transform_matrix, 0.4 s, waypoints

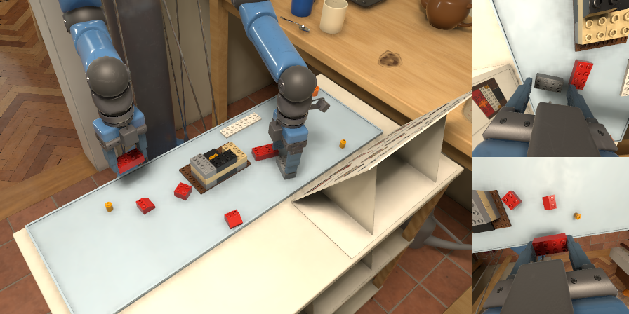R 348 -289 113, 0 -1 -100, 2 -100 1, 62. L 527 36 59, 0 0 -100, -94 35 0, 71. Base. Camera 974 -502 804, -51 44 -74, 63 78 3
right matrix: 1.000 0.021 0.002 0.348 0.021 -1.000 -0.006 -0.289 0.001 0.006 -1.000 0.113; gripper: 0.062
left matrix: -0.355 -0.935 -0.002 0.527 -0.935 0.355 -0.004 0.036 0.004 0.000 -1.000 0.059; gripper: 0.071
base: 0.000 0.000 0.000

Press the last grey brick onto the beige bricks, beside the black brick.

right matrix: 1.000 0.021 0.002 0.347 0.021 -1.000 -0.005 -0.290 0.002 0.005 -1.000 0.113; gripper: 0.052
left matrix: -0.370 -0.929 0.003 0.532 -0.929 0.370 -0.001 0.042 -0.001 -0.003 -1.000 0.053
